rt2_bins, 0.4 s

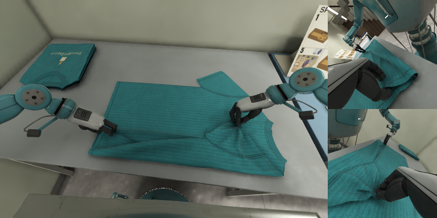R 427 -267 32, -18 2 -98, 17 99 -1, 0, tips 14 41 125, 21 46 124, 5 51 126. L 360 236 28, 6 -7 -100, 7 100 -7, 34, tips 15 -22 124, 21 -71 125, 4 -72 126. Base. Head 3 56. Camera 162 4 494, 56 3 -83, 5 -100 0

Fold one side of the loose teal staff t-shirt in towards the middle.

0 128 128 128 128 128 128 255 128 128 128 128 128 128 128 128 128 128 127 127 128 128 128 188 128 124 128 128 133 128 128 133 129 128 128 128 128 128
